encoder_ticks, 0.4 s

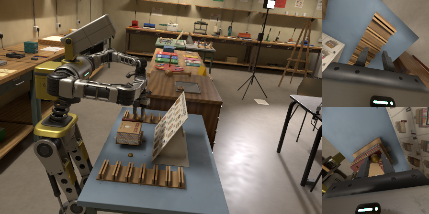R joints 86 2 -92 87 -94 88 -166, 391 74 126, 0 0 -100, 95 -32 0, 34. L joints 100 79 -98 119 -88 90 60, 360 345 173, 0 0 -100, -36 93 0, 40. Torso joints 436. Base. Camera 507 -1380 742, 0 94 -35, 99 3 10
3026,2068,1002,3036,981,3044,162,34,3182,2950,931,3397,1048,3075,2734,40,436,0,0,2048

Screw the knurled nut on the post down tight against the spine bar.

3004,2065,1020,3032,957,3064,492,0,3177,2950,927,3398,1044,3068,2735,40,440,0,0,2048
